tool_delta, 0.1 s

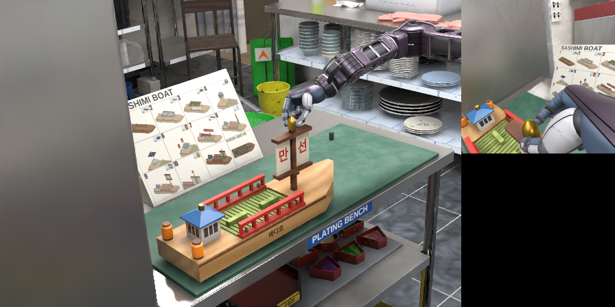R 109 597 1453, -34 65 -67, -90 -2 44, 9, tips 15 23 105, 14 51 106, 5 37 53, -9 36 47, -18 35 43. Base. Camera 1673, -3 42 91, 100 7 0

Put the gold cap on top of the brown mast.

R500501499500500500491t499517495i502485494m500500501r500500500l501500501
